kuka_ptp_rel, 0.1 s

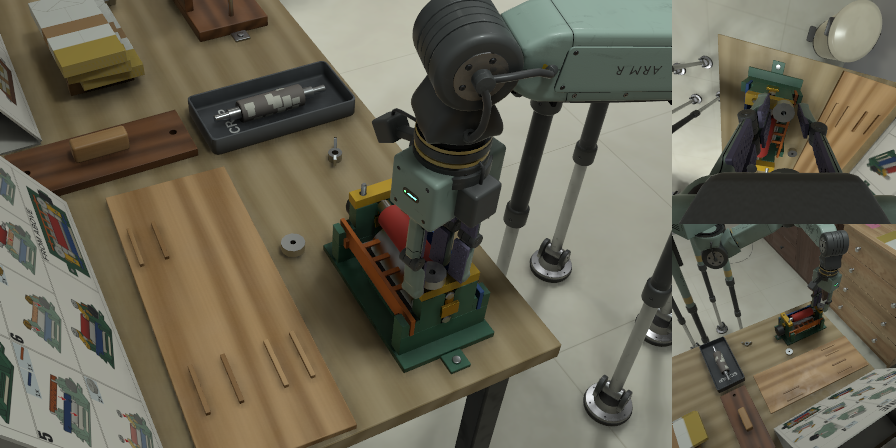R joints -55 113 83 90 67 97 62, 746 57 902, 0 0 -100, 99 -17 0, 35. Torso joints 529. Camera 1224 328 1514, -54 -44 -72, -65 76 2

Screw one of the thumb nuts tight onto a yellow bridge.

PTP_REL {A1 -0.12, A2 0.78, A3 0.81, A4 0.10, A5 -0.75, A6 -0.82, A7 -11.17}
